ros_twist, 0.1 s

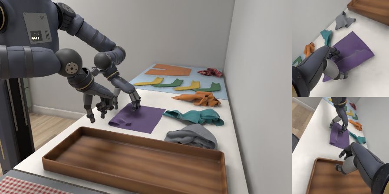R 461 -170 93, 0 0 -100, 34 94 0, 15, tips 15 26 124, 15 68 125, 6 43 75, -10 40 66, -22 39 59. L 466 59 36, 2 0 -100, -100 2 -2, 66, tips 15 -6 125, 21 -87 125, 4 -87 125, -12 -88 121, -28 -90 109. Base. Camera 781 -744 401, -25 91 -34, 96 28 4

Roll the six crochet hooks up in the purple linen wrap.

right_twist: {linear: {x: 0.000, y: 0.000, z: 0.000}, angular: {x: 0.00, y: 0.00, z: 0.00}}
right_gripper: {position: 0.015}
right_thumb: {thumb_x: 0.000, thumb_y: 0.000, thumb_z: 0.000}
right_index: {index_x: 0.000, index_y: 0.000, index_z: 0.000}
right_middle: {middle_x: 0.000, middle_y: 0.000, middle_z: 0.000}
right_ring: {ring_x: 0.000, ring_y: 0.000, ring_z: 0.000}
right_little: {little_x: 0.000, little_y: 0.000, little_z: 0.000}
left_twist: {linear: {x: 0.000, y: 0.000, z: -0.037}, angular: {x: -0.01, y: -0.04, z: 0.00}}
left_gripper: {position: 0.066}
left_thumb: {thumb_x: 0.000, thumb_y: 0.000, thumb_z: 0.000}
left_index: {index_x: 0.000, index_y: 0.000, index_z: 0.000}
left_middle: {middle_x: 0.000, middle_y: 0.000, middle_z: 0.000}
left_ring: {ring_x: 0.000, ring_y: 0.000, ring_z: 0.000}
left_little: {little_x: 0.000, little_y: 0.000, little_z: 0.000}
cmd_vel: {linear: {x: 0.000, y: 0.000}, angular: {z: 0.00}}
